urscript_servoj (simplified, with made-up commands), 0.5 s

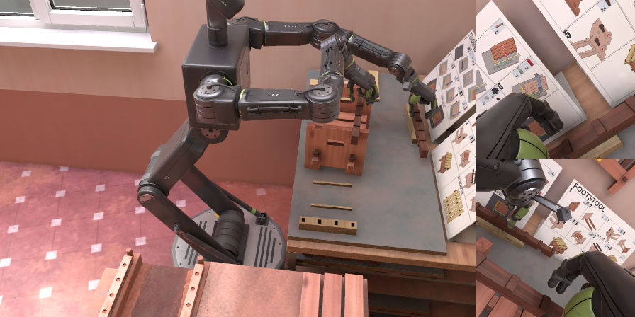R joints 96 6 -87 96 58 -96 94, 488 63 1020, 1 1 -100, 99 -12 1, 35, tips 15 22 124, 24 72 125, 7 72 125, -10 40 66, -22 39 59. L joints 84 20 -96 45 70 -49 37, 720 187 888, 0 0 -100, -100 -2 0, 35, tips 15 -22 125, 23 -72 125, 6 -72 125, -10 -40 66, -21 -39 60. Torso joints 408. Base. Camera 344 -1376 1972, -15 74 -65, 99 16 -4
right: servoj([1.6697, 0.1105, -1.5180, 1.6716, 1.0182, -1.6763, 1.6330])
right: rq_move(162)
right: set_thumb([0.015, 0.022, 0.124])
right: set_index([0.024, 0.072, 0.125])
right: set_middle([0.007, 0.072, 0.125])
right: set_ring([-0.010, 0.040, 0.066])
right: set_little([-0.022, 0.039, 0.059])
left: servoj([1.4718, 0.3423, -1.6822, 0.7941, 1.2233, -0.8474, 0.6514])
left: rq_move(162)
left: set_thumb([0.015, -0.022, 0.125])
left: set_index([0.023, -0.072, 0.125])
left: set_middle([0.006, -0.072, 0.125])
left: set_ring([-0.010, -0.040, 0.066])
left: set_little([-0.021, -0.039, 0.060])
set_torso([0.408])
set_base([0.000, 0.000, 0.0000])

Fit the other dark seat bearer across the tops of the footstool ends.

right: set_index([0.024, 0.073, 0.125])
right: set_ring([-0.010, 0.040, 0.065])
right: set_little([-0.021, 0.039, 0.059])
left: servoj([1.4419, 0.3243, -1.7243, 0.7524, 1.2426, -0.7887, 0.6509])
left: rq_move(161)
left: set_ring([-0.011, -0.040, 0.066])
left: set_little([-0.021, -0.039, 0.059])
set_base([0.000, 0.000, 0.0001])
